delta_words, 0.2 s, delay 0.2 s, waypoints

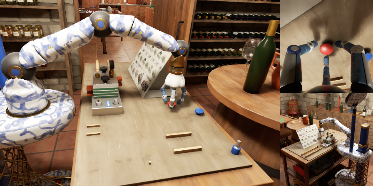R 169 441 792, -1 100 0, 75 1 -67, 56, tips 0 -36 147, 31 18 147, -32 18 147. Base. Camera 479, 2 45 89, 100 -4 0

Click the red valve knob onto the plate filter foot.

R right 1 down 3 tipaway 0 close 6t500506500i496497500m505497500 B500500500
